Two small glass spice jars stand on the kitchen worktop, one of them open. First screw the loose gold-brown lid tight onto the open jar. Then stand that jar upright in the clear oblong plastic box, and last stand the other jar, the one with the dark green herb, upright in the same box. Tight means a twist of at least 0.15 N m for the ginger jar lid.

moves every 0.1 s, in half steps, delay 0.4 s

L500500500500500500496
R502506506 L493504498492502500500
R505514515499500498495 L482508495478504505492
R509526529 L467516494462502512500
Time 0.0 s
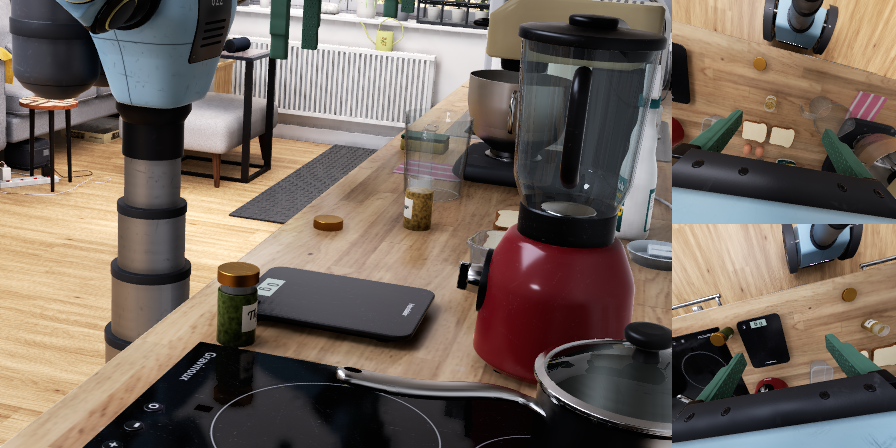C516 R491543572500600500530500595110e421503553 L530534650500600500529500596110e522494723

R513538542500500500495 L454526493444498521492
R517550555 L447532498437490532500
R518558564500500500495 L449536505438484544493
R518560566e545504505 L456538507443476551500e516602612
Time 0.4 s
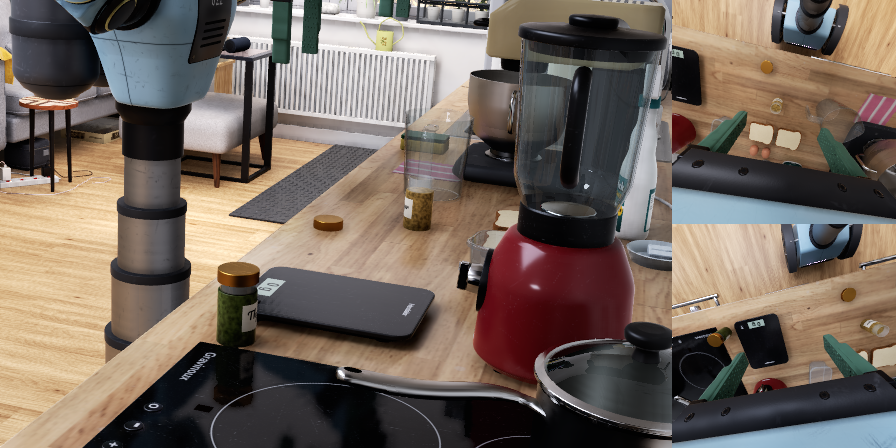C516 R492545574500600500530500595105e421503553 L527536650498599489531511594099e524495727

R520560565500500500496 L464542511448470556494e502602608
R520560565 L471544513455464558500
R518562566500500500495 L478546515462460560494
R518562566 L486546517467458563500
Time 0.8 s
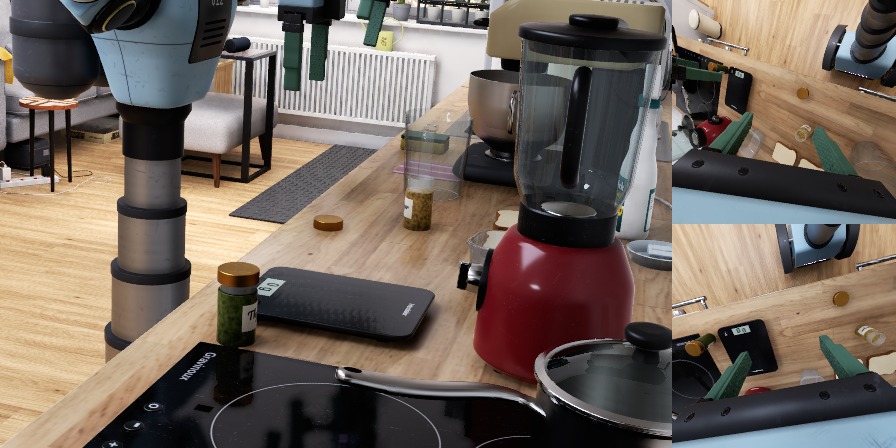C516 R495556586500600500530500595095e427502553 L517543650478582447514556581084e531510748

R518560566502500499495 L493548517471456561500
R515550554 L496544516480462550500
R509534537e537498518 L499530509487474533500
R507522523 L499520504492482521500
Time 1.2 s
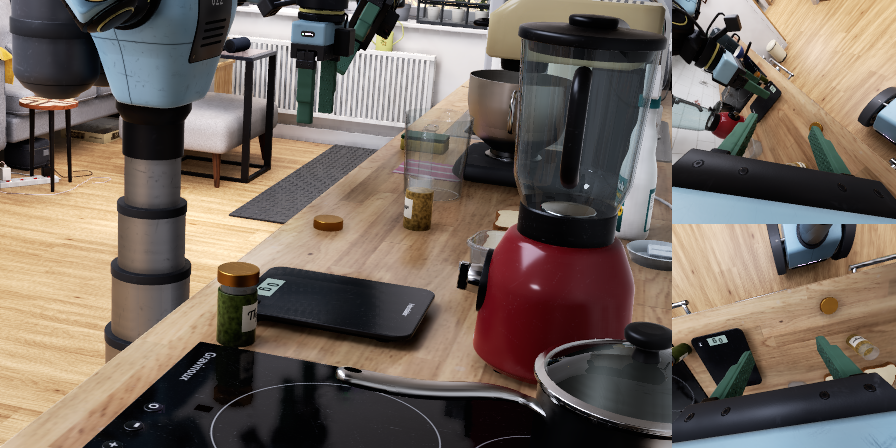C516 R499570600499600499530501595086e439502556 L511552652469548418466575557071e530531769

R506518519 L501520504495484518500
R506520521 L502520506496484520500
R507520523 L502518506496484520500
R507522523499500498495 L500520506494482521500
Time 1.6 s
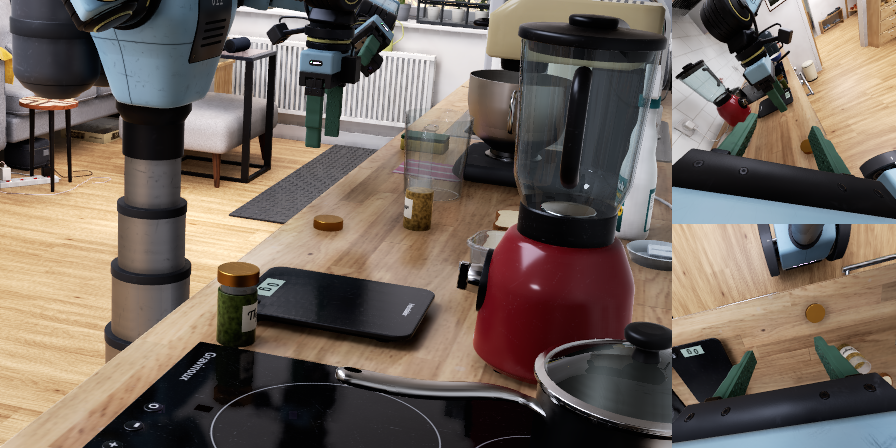C516 R502579610500600500530500595081e451503560 L510560655479527406431564534071e524541780

R508524527 L504528507494478523500
R509526529 L509530508495476525500
R509526529 L509530508495474525500
R507528529500500500497 L509534508496472526500e441592506
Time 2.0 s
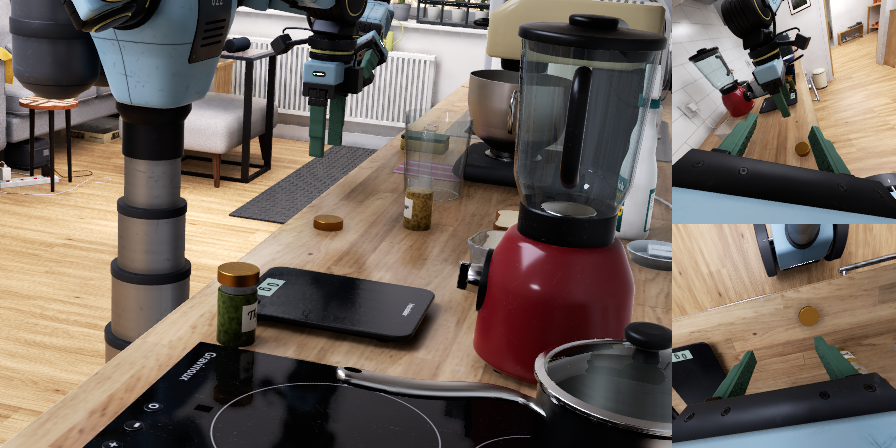C516 R504583615500600500530500595081e456503563 L510564656486521403419554523071e522543783

R508534533 L513544507495466531500e429596499
R511540534 L517554507495460533500e407610489
R509544531 L519560509496456535500
R506544521e529518520 L520562504499454530500
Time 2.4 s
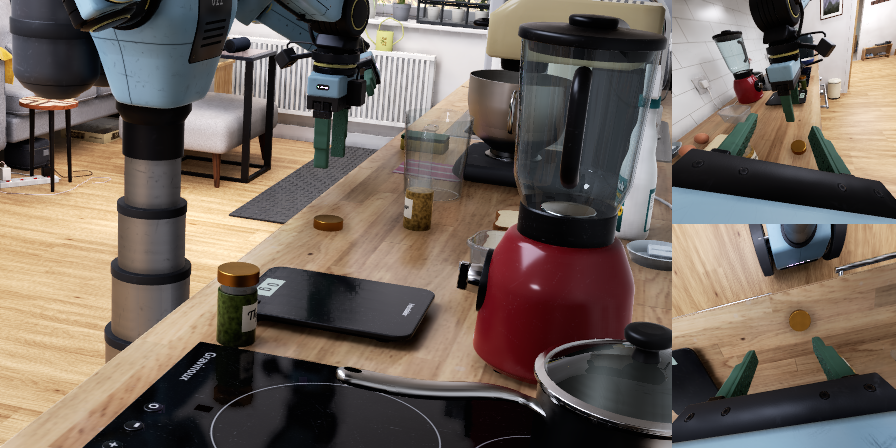C516 R505588620500600500530500595076e462505566 L511570657498517401409541509071e512566786

R504542513e524516516 L521562500499454525500e347614432
R502538508 L523562499501456523500e305610397
R501528502 L522558497501460518500e290584368
R500518500 L520550496502466512500e299546344
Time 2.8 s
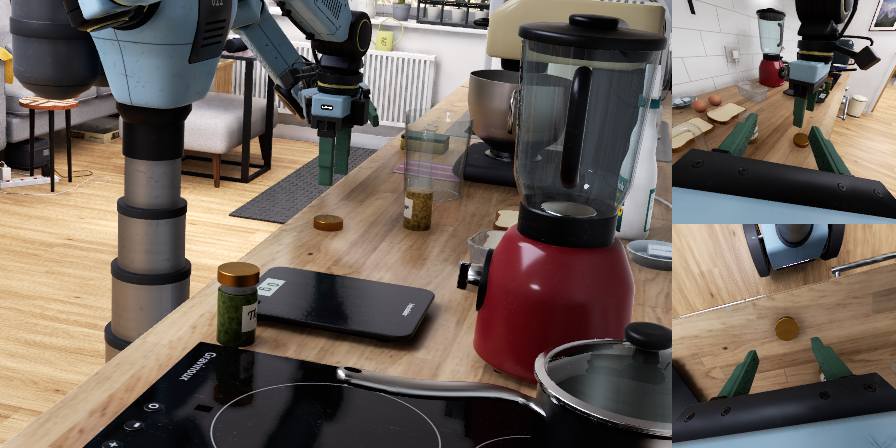C516 R507596627500600500530500595073e470508572 L515580659521516404403519482071e494588784

R500514500 L519546494502468508500e313508327
R500510500 L519542492504470505500e345476330
L515534489503474503500e385458351
L510520491501484502500e435464405
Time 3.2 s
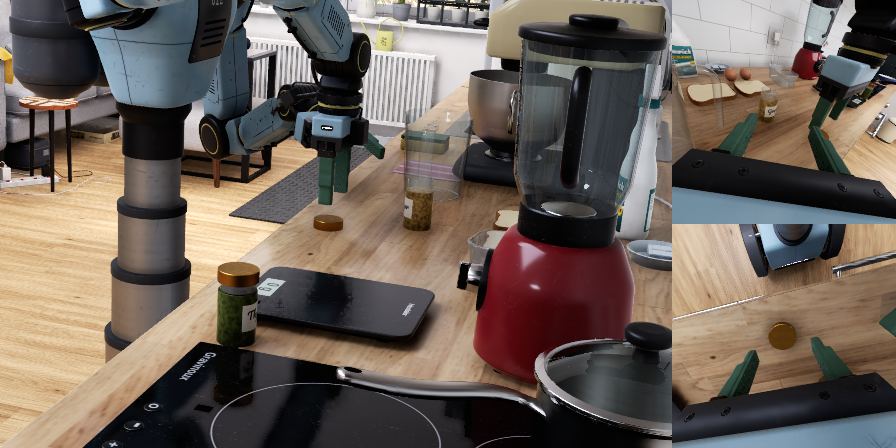C516 R508604629500600500530500595073e475511574 L520593659547522414412503453071e457609765

hold
hold
L500498500
hold
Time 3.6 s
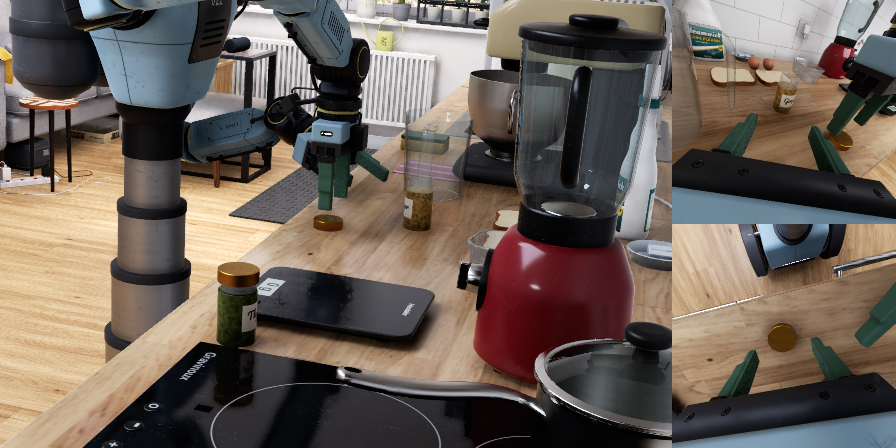C516 R508606629500600500530500595073e475513574 L524603658564526428425500434071e425606732

hold
hold
hold
hold
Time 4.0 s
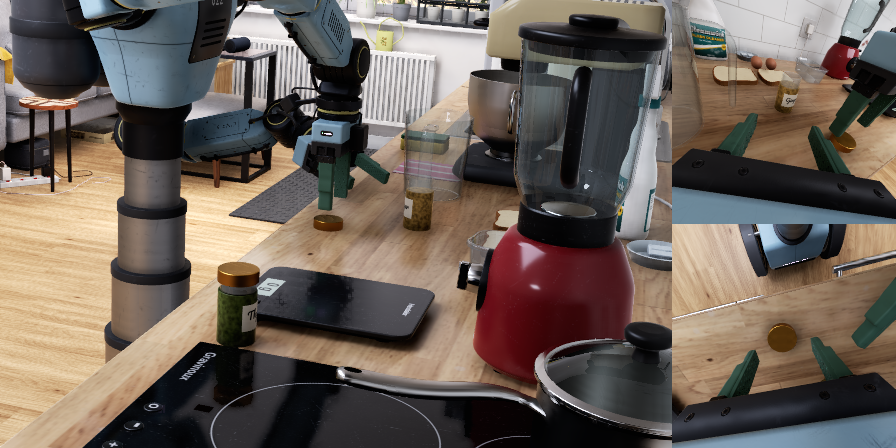C516 R508606629500600500530500595073e475513574 L524603658565526428426500433071e422604727

R496510499
R492522500
R492530500
R496532501
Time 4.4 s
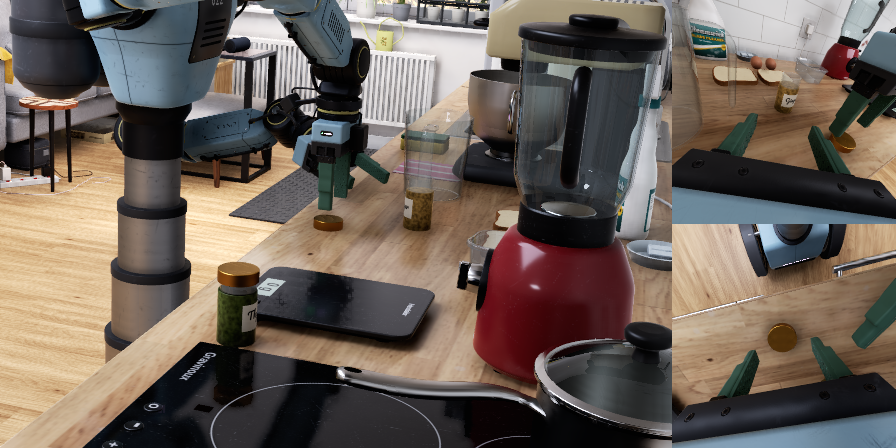C516 R508606629500600500530500595073e475513574 L524603658565526428426500433071e422604727

R499528503
R500522500e504524499
R500512500e501518497
Re499506498
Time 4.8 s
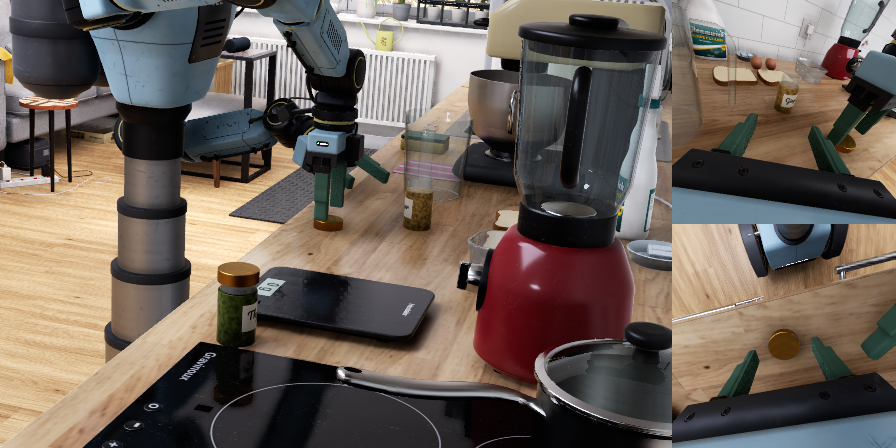C516 R506611629500600500530500595073e476515574 L524603658565526428426500433071e422604727

hold
R500500500500500500460
R500500500500500500460
R502500499500500500460
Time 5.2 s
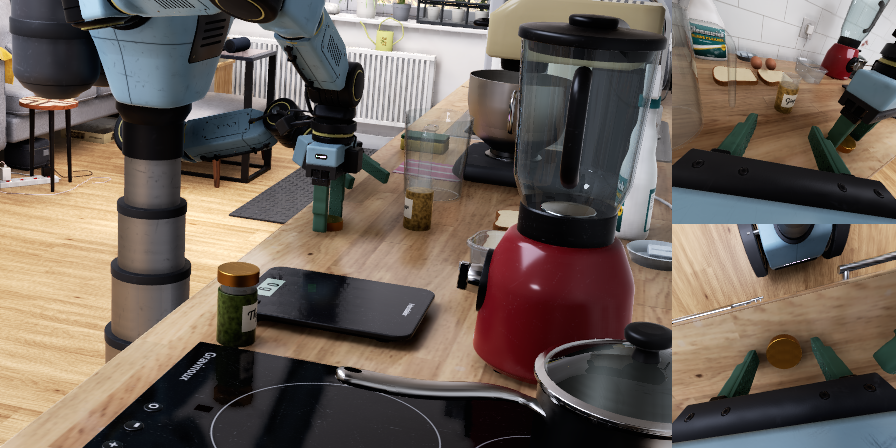C516 R506615629500600500530500595073e477519574 L524603658565526428426500433071e422604727

R500500500500500500460
R500500500500500500460
R500500500500500500490
R500500500500500500490
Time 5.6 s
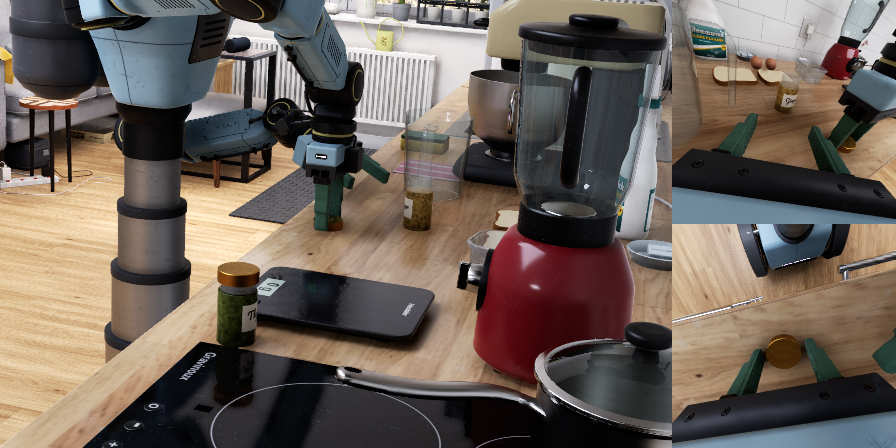C516 R506615629500600500530500595051e477519574 L524603658565526428426500433071e422605727

R500500500500500500490
hold
hold
hold
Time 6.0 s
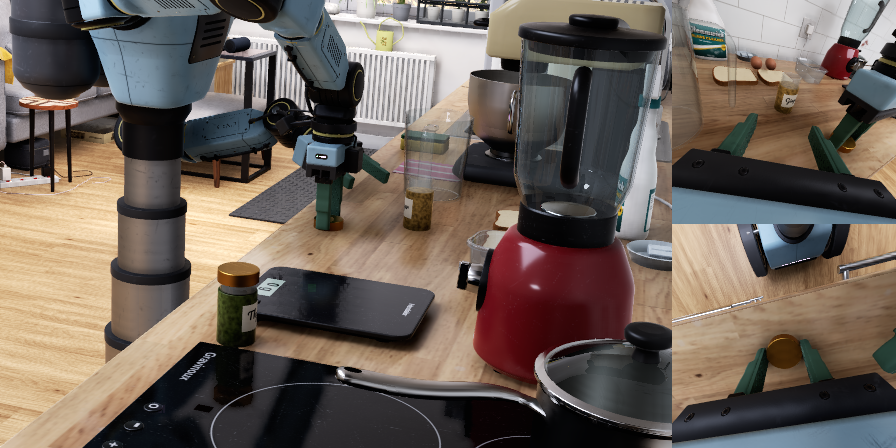C516 R506615629500600500530500595046e477519574 L524603658565526428426500433071e422605727

hold
R500482500
R500460500
R503432501
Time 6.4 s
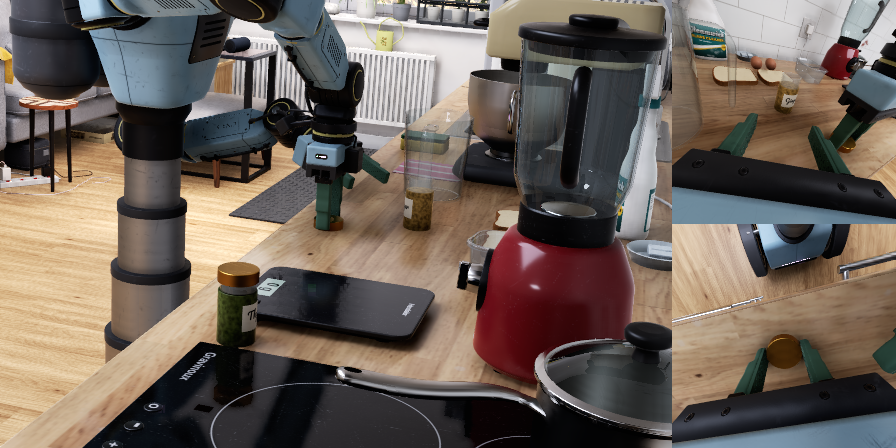C516 R506615629500600500530500595046e477519574 L524603658565526428426500433071e422605727

R511414503 L501500497
R536410508 L513502488500502500500
R565420513 L527506473500504500500
R594448519e532484542 L545510455500508500500
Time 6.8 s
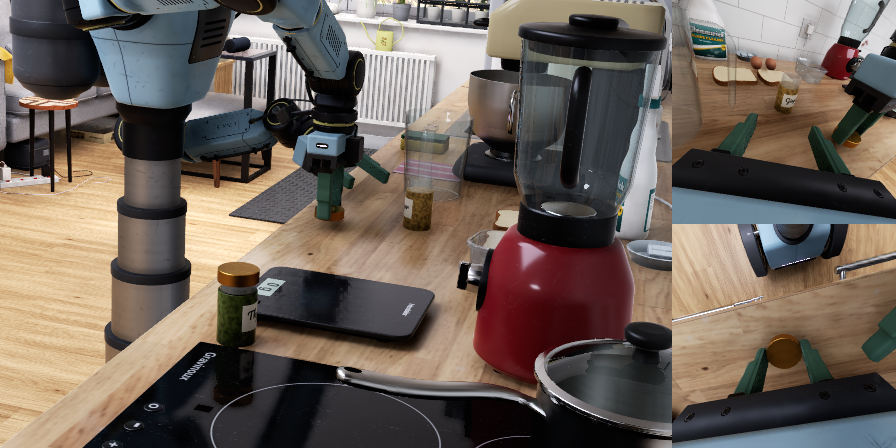C516 R507611629501600500530500595046e476517574 L524603658565526428426500433071e422605727

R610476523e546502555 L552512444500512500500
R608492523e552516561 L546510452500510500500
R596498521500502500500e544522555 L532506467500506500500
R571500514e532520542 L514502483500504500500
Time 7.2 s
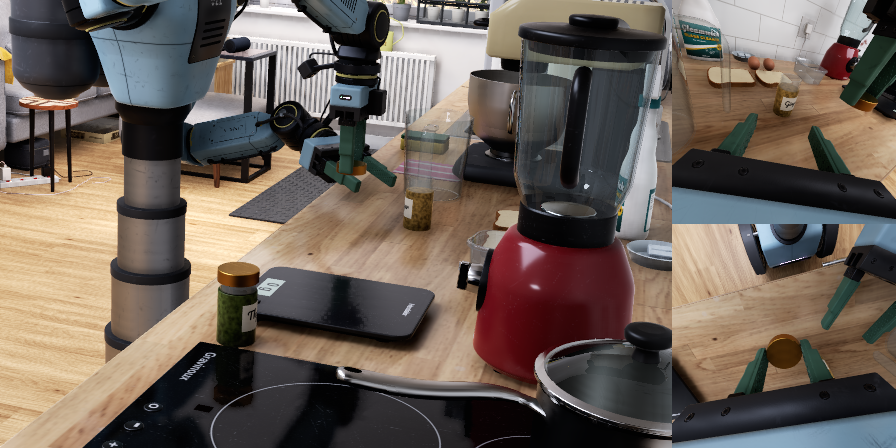C516 R517592631500600500530500595046e474509575 L528604654563526427424500434071e425606726

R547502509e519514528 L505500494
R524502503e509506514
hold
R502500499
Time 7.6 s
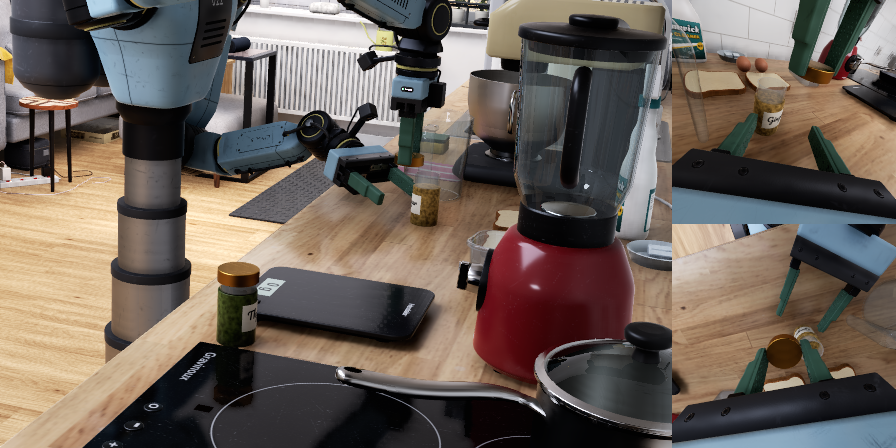C516 R538590636499600500531500595046e484511587 L536605645559525423421500439072e439608721

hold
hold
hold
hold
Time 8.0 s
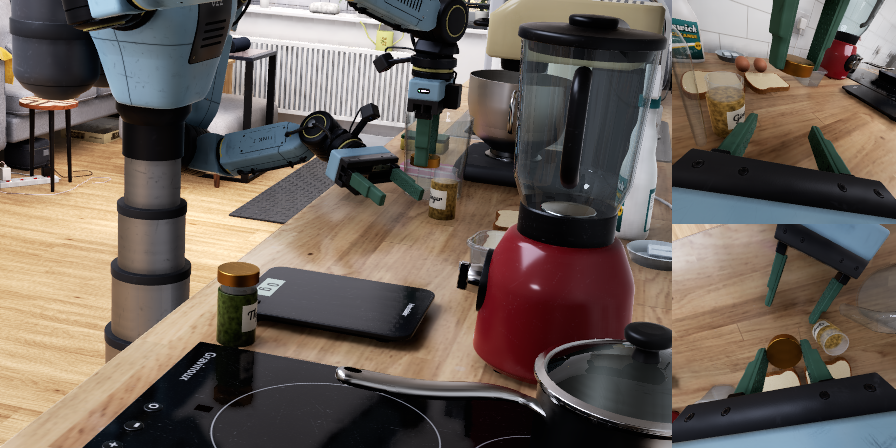C516 R543590636500600500531500595046e487513592 L537605644558526423420500440071e440609721

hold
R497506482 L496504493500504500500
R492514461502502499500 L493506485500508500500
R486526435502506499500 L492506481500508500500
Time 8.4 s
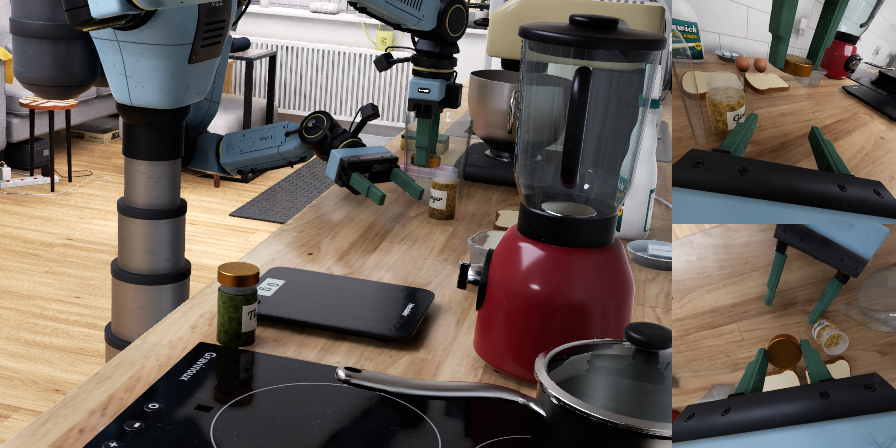C516 R543590636500600499531501595046e487513592 L537605644558526423420500440071e440609721

R482534415500508500500 L492504481500508500500
R479538404500508500500 L495504489
R479542404500508500500e463516447
R483552417
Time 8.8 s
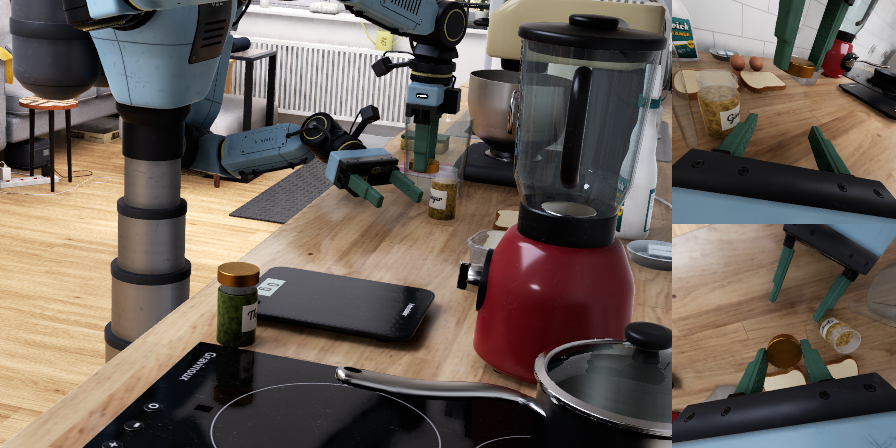C516 R542592631500600500532500595046e486514589 L536606643555526421418500443071e441609722

R489560436498504501500
R494560460
R498552480
R500538492
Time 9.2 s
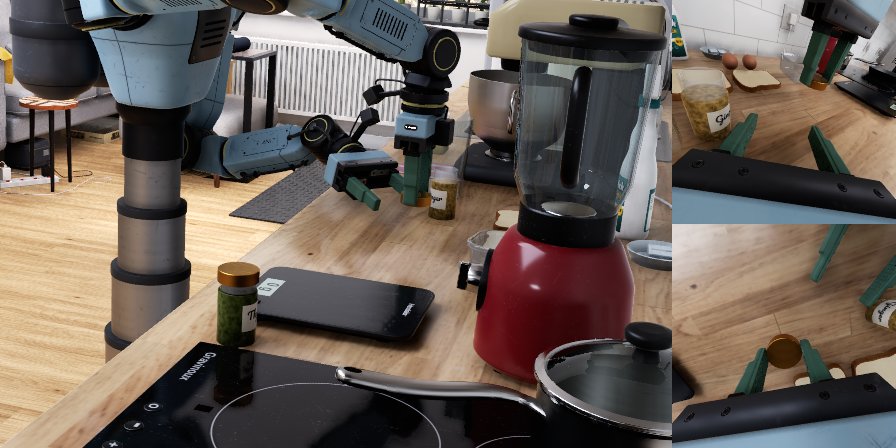C516 R537601611500600500538500593046e478517577 L535607641553526419417500445071e443609722

R500528500
hold
R500504500500500500519
hold
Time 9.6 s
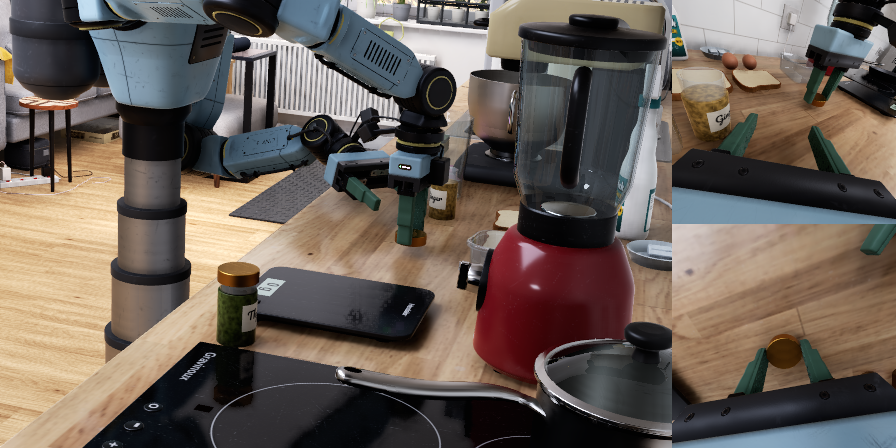C516 R536613603500600500539501592046e476524573 L535607641553526419417500445071e443609722

hold
hold
R500498500
R501480502500502500500
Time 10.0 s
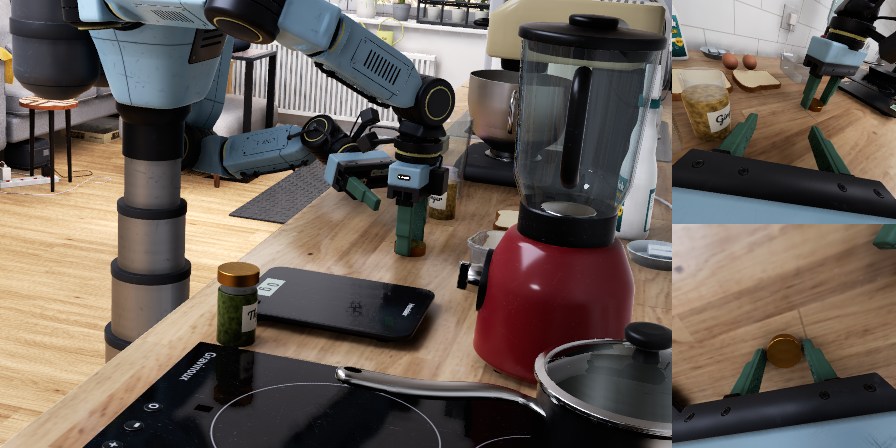C516 R536615603500600500539500592052e477526573 L535607641553526419417500445071e443609722

R501458504500504500505
R505428509500510500500
R508408519500514500504e495448506
R518408545500520500500e510446524
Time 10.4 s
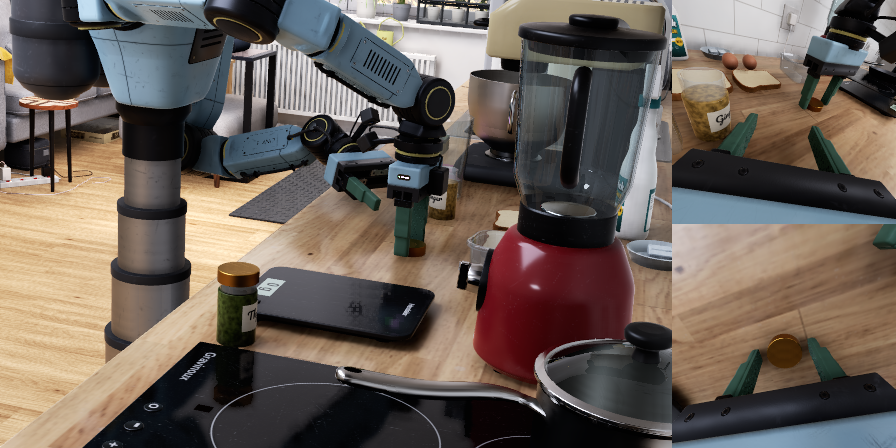C516 R536615603500600500539500592065e477526573 L535607641553526419417500445071e443609722

R529422573500526500500e529458546
R540450596500528500500e546474567
R546474607500526500500
R545490612500524500500
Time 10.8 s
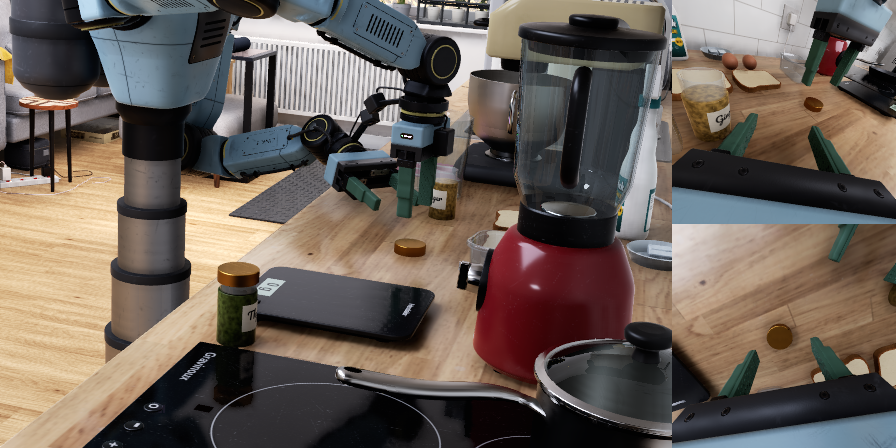C516 R537599606500600500547500588072e475518573 L535607641553526419417500445071e443609722

R540496609500524500500
R532502603502520499500
R525502595502516499500
R514504573500512500500
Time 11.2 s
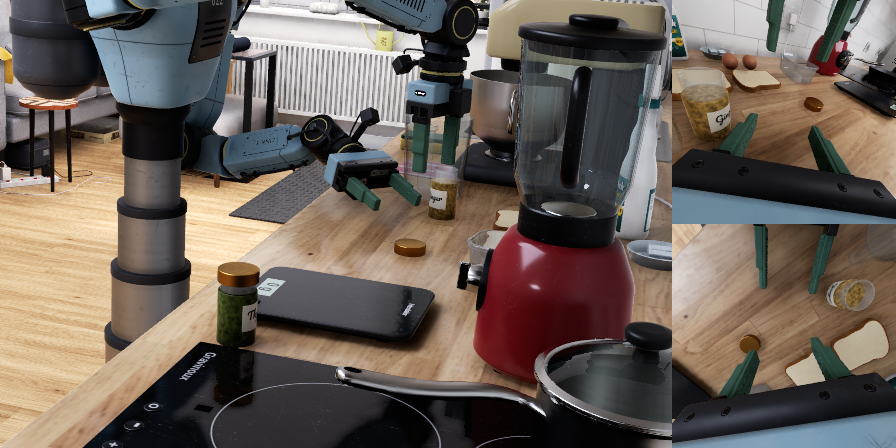C516 R545589624500600499561500579072e484512586 L535607641553526419417500445071e443609722

R509502550499508498500
R506500525
hold
hold
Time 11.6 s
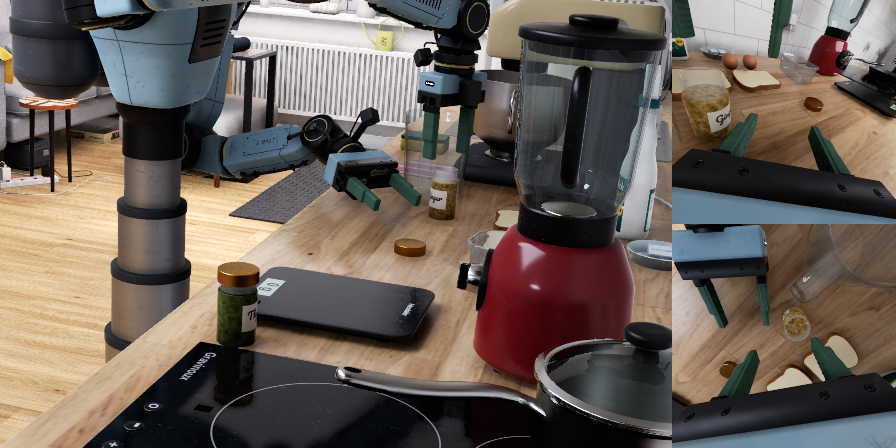C516 R553589648499600500573501568072e493515605 L535607641553526419417500445071e443609722

hold
hold
hold
hold
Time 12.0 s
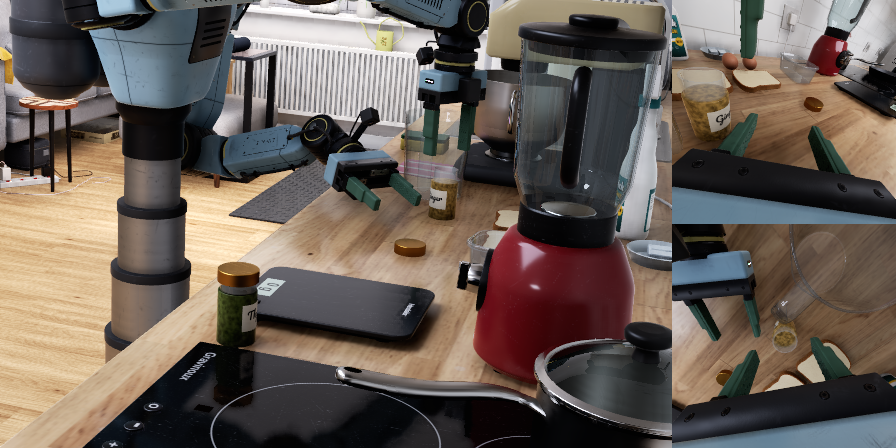C516 R553589653500600499575500566072e495516610 L535607641553526419417500445071e443609722

R501500497
hold
hold
hold
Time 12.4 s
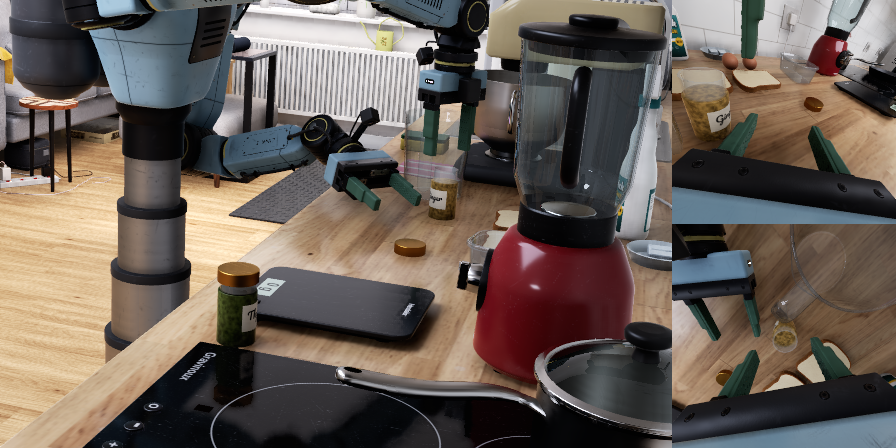C516 R553589653500600500575500566072e495516610 L535607641553526419417500445071e443609722

hold
hold
hold
R500512500
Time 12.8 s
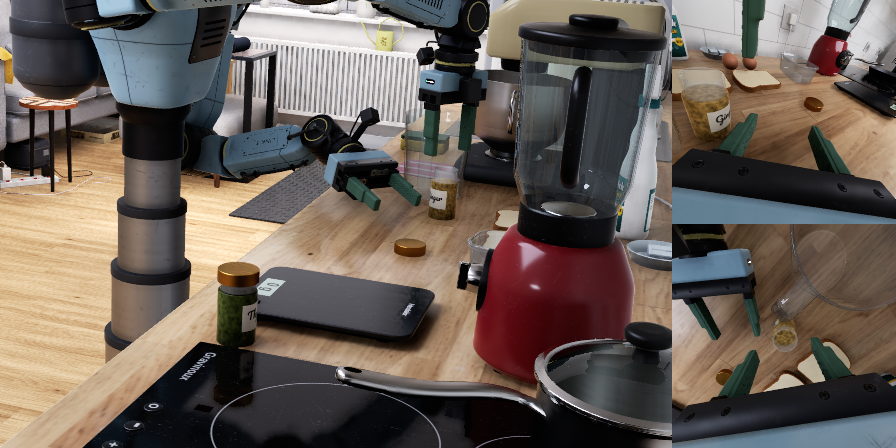C516 R554589653500600500575500566072e495516610 L535607641553526419417500445071e443609722

R501524502
R501536502
R501538502
R500534500e504514505
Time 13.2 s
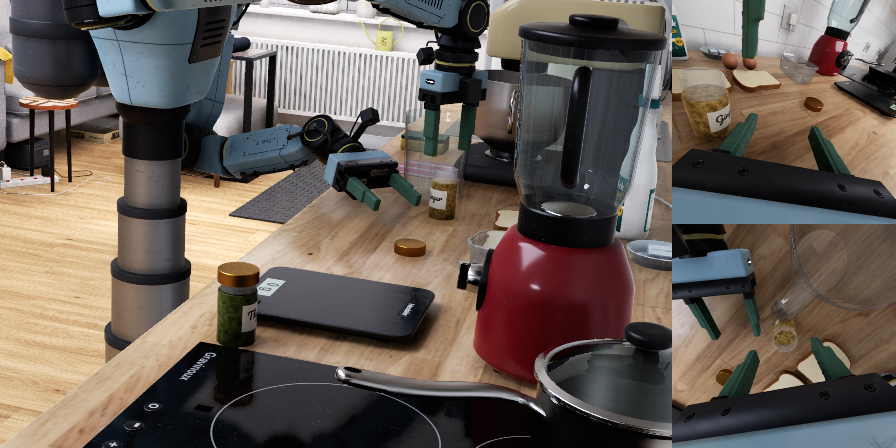C516 R554589653500600500575500566072e495516610 L535607641553526419417500445071e443609722

R500526500e501508504
R500514500e501504502
hold
hold
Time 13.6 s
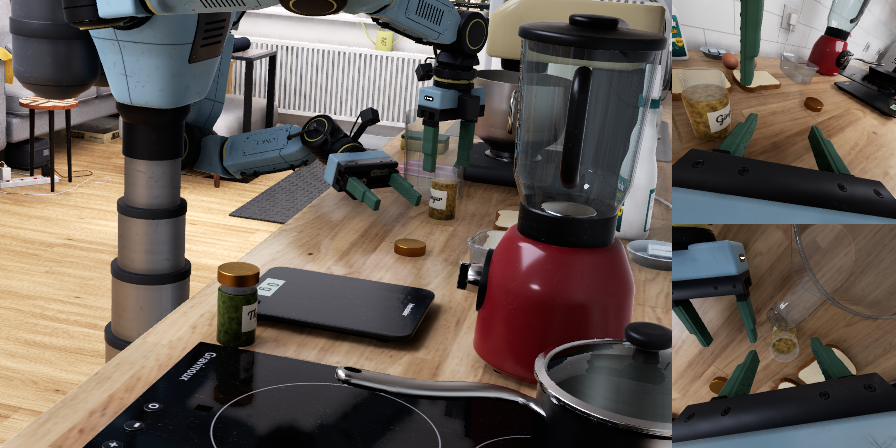C516 R554596653500600500575500566072e496520611 L535607641553526419417500445071e443609722

R500500500500500500460
R500500500500500500460
R500500500500500500460
R500500500500500500460
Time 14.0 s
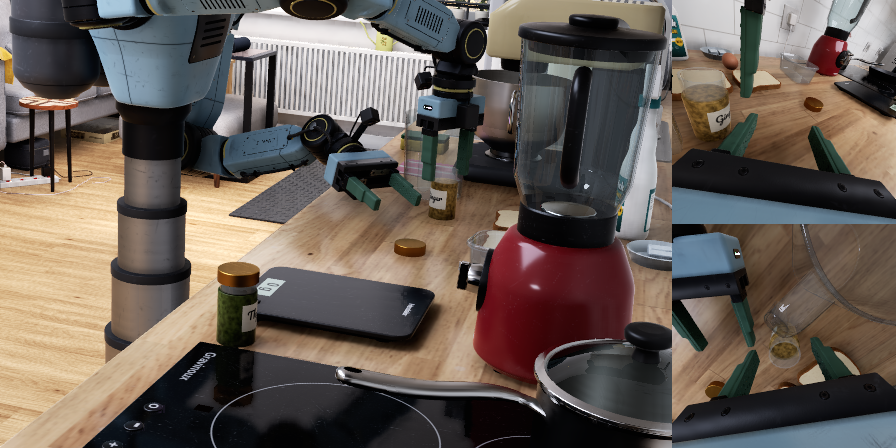C516 R554600653500600500575500566072e496521611 L535607641553526419417500445071e443609722

R500500500500500500460
R500500500500500500490
R500500500500500500490
R500500500500500500490
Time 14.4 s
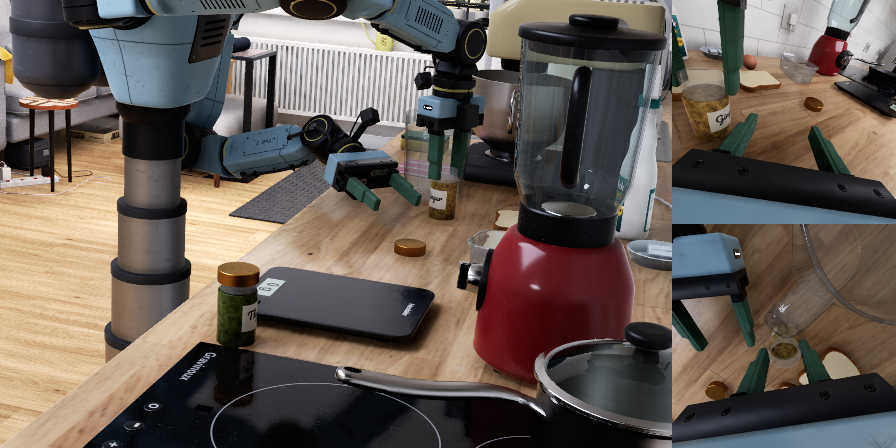C516 R554600653500600500575500566042e496521611 L535607641553526419417500445071e443609722

hold
hold
hold
hold
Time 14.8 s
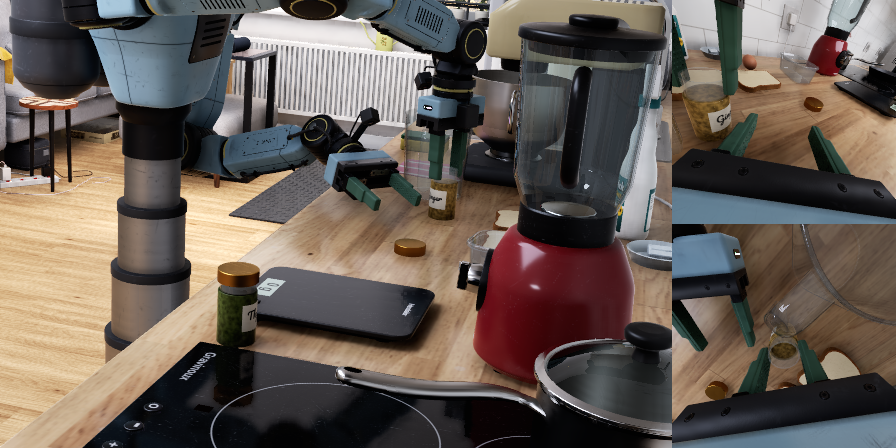C516 R554600653500600500575500566039e496521611 L535607641553526419417500445071e443609722

R503484495
R504470486500498500500
R503470461500494500500
R500480437501490502500
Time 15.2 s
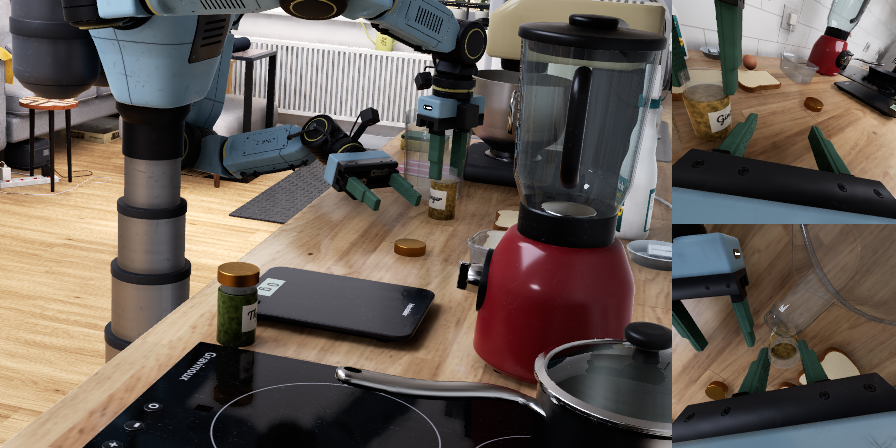C516 R554600653500600500575500566039e496521611 L535607641553526419417500445071e443609722

R489488424501486502500
R476496428500484500500
R456500446500484500500
R443504465500484500500
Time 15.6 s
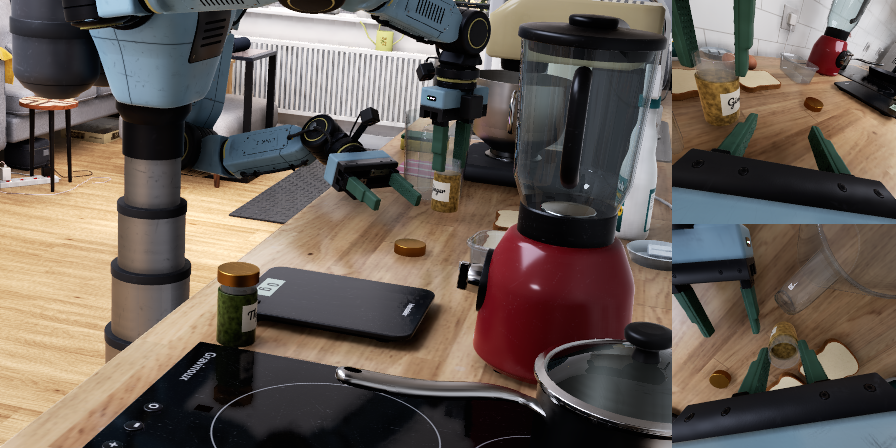C516 R554595649500600499574500568039e495519609 L535607641553526419417500445071e443609722

R448514480500488500500e475482460
R463522488500492500500e484494474
R480526496e495504489
R493522498e501510497
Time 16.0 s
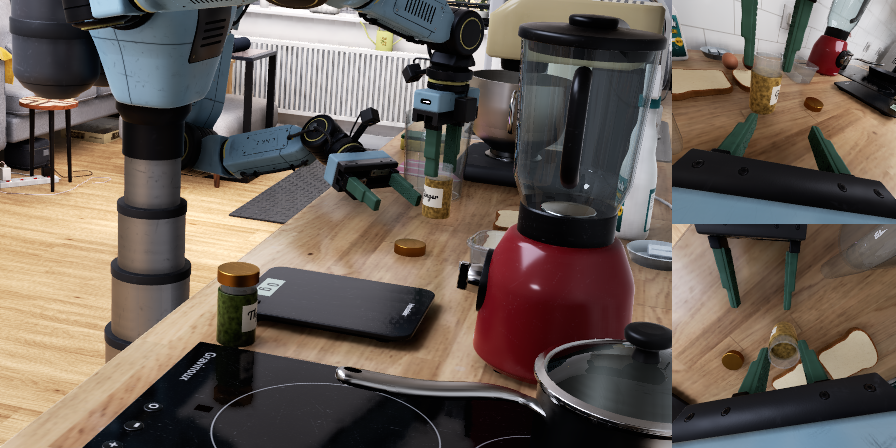C516 R549594635500600500566500575039e490516595 L535607641553526419417500445071e443609722

R499512498
R500504500
hold
hold
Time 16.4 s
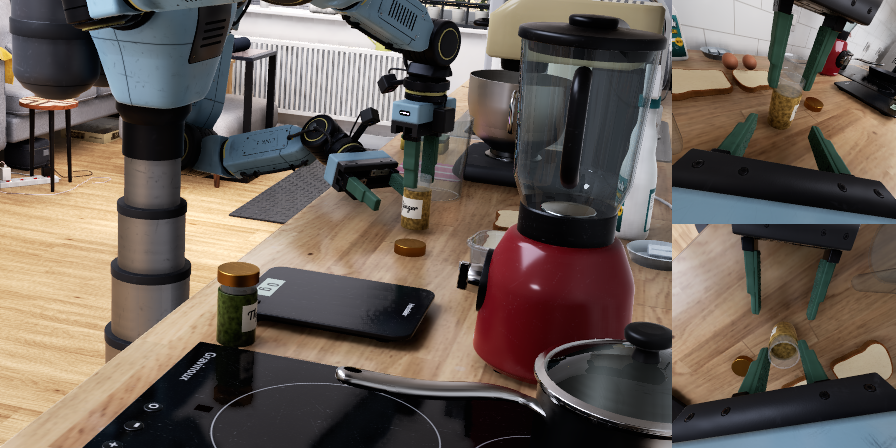C516 R541598632501600500560500580039e486515589 L535607641553526419417500445071e443609722

R500502500500500500523
hold
hold
hold
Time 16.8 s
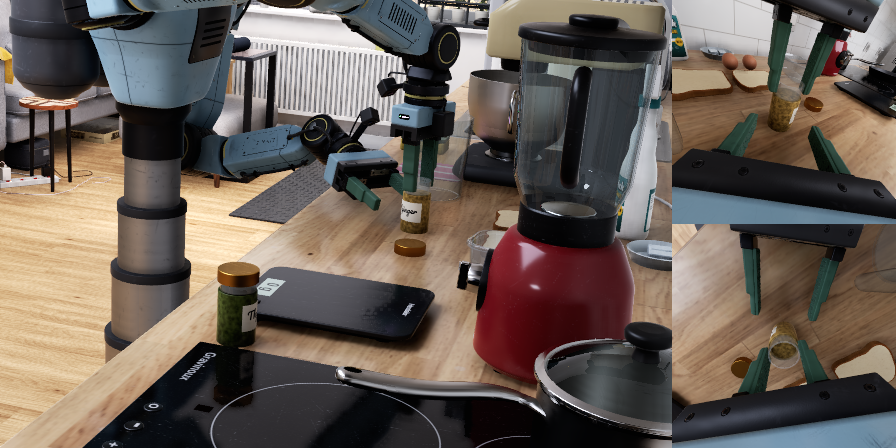C516 R540600632500600500561500580039e487516589 L535607641553526419417500445071e443609722

R500490500500498500503
R499474498
R498454486500494500506
R493438464501486502500
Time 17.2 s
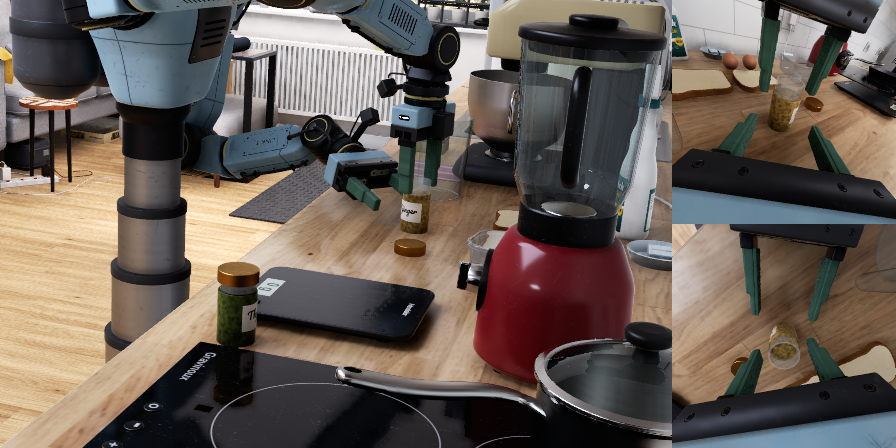C516 R540600632500600500561500580062e487516589 L535607641553526419417500445071e443609722

R490442434500482500500
R485464404500478500500
R484496394500476500500
R486526402500478500500e462516451
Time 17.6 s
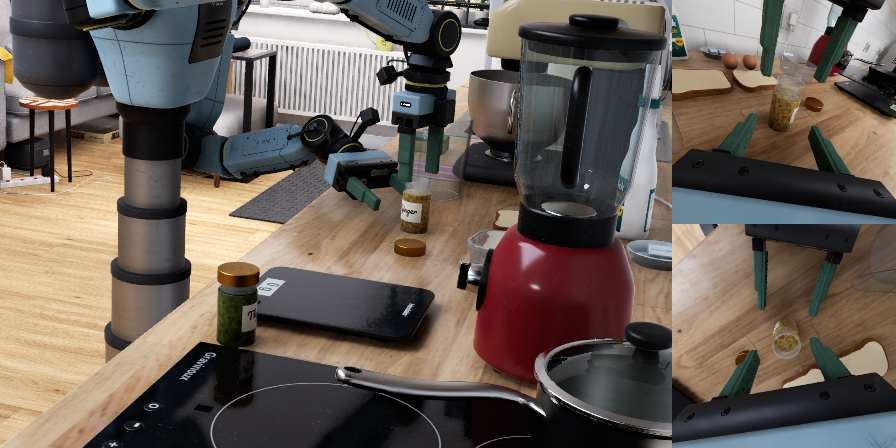C516 R540593630500600500557500582071e485513587 L535607641553526419417500445071e443609722

R489554430499486503500
R496572466499494503500
R501572489500498500500
R499556498
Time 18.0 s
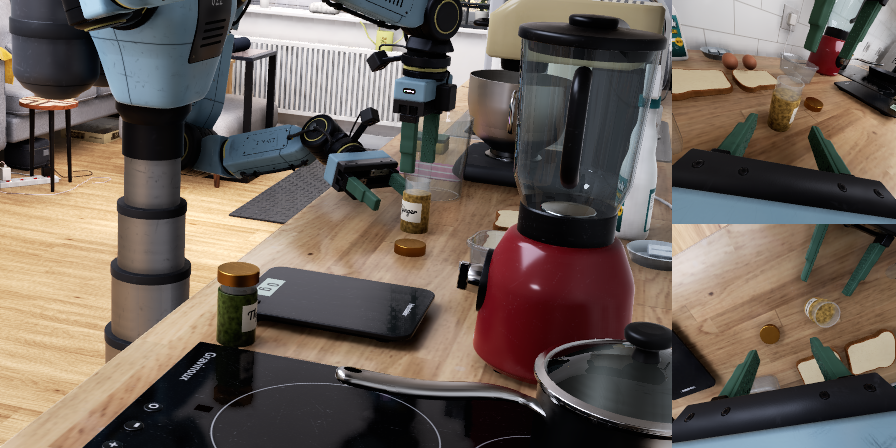C516 R537588610501600500543499590071e476511576 L535607641553526419417500445071e443609722

R500532500
R501514502
hold
hold
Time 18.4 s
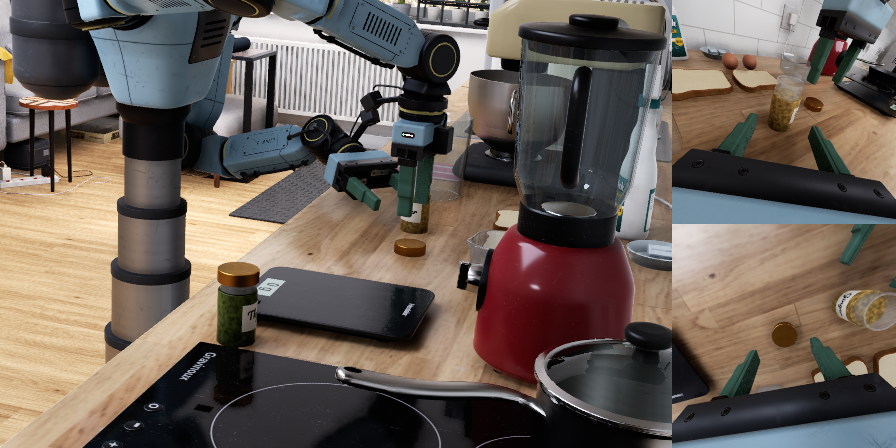C516 R536600603500600500539500592071e474518572 L535607641553526419417500445071e443609722

hold
hold
hold
hold
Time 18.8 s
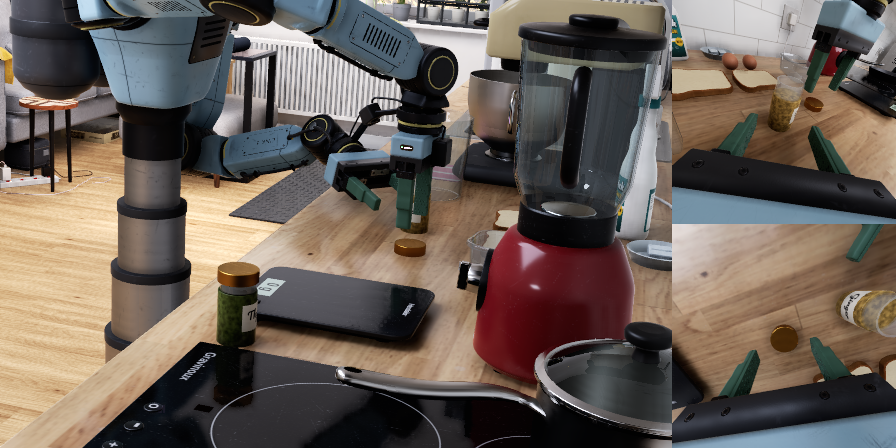C516 R536605603500600500539500592071e475520572 L535607641553526419417500445071e443609722

hold
hold
hold
hold
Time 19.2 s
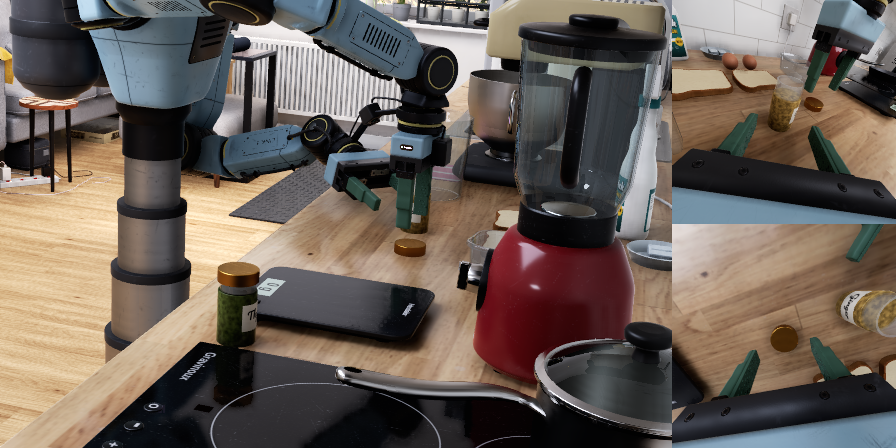C516 R536605603500600500539500592071e475520572 L535607641553526419417500445071e443609722

R500514500 L509496489e519502500
R500528500 L522494476e539504498
R500538500 L529496466e542500487
R502540499 L527500465e535494477
